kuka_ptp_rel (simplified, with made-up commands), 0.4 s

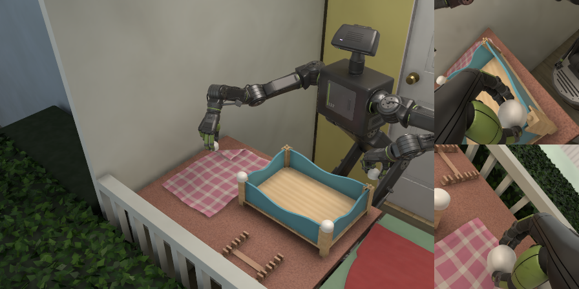R joints 78 17 -35 55 55 -82 -12, 680 -156 230, 3 2 -100, 84 55 4, 37, tips 14 19 124, 24 70 125, 7 71 125, -10 43 56, -22 41 51. L joints 54 99 -43 112 136 -84 -70, 299 365 221, 1 -4 -100, -6 100 -4, 36, tips 15 -19 124, 24 -70 125, 6 -70 125, -10 -43 56, -22 -42 51. Torso joints 358. Base. Camera 1439 1123 1281, -42 -70 -58, -83 56 -6

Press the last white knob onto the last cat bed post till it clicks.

R: GRIP(21.8)
L: PTP_REL {A1 -1.94, A2 1.66, A3 -4.30, A4 2.56, A5 -1.07, A6 5.78, A7 -3.23}
L: GRIP(21.7)
